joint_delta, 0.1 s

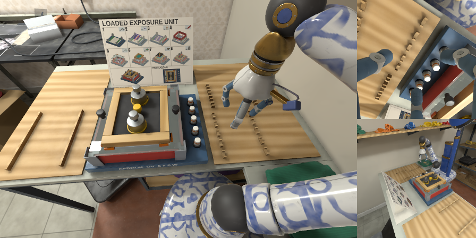R joints 101 49 141 112 -29 106 -48, 275 -47 210, 1 2 -100, 1 100 2, 70, tips 0 -43 146, 37 22 146, -37 22 146. Torso joints 333. Base. Head -5 53. Camera 14 145 549, 60 -5 -80, -9 -100 0

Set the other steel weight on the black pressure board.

done
